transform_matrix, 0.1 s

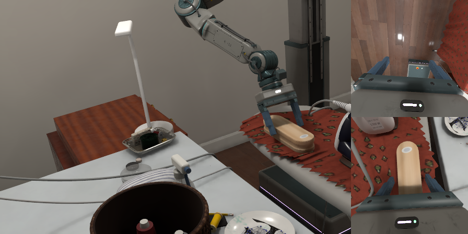R 420 -538 856, 52 -4 -85, -7 -100 0, 85. L 725 239 1043, 0 0 -100, 0 -100 0, 110. Camera 1374 -1265 1435, -85 34 -39, 42 89 -14
right matrix: 0.852 -0.071 0.519 0.420 -0.059 -0.997 -0.039 -0.538 0.521 0.002 -0.854 0.856; gripper: 0.085
left matrix: 1.000 0.000 0.000 0.725 0.000 -1.000 0.002 0.239 0.000 -0.002 -1.000 1.043; gripper: 0.110

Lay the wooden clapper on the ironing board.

right matrix: 0.851 -0.071 0.520 0.418 -0.059 -0.997 -0.041 -0.538 0.522 0.004 -0.853 0.860
left matrix: 1.000 0.000 0.001 0.725 0.000 -1.000 0.001 0.239 0.001 -0.001 -1.000 1.043
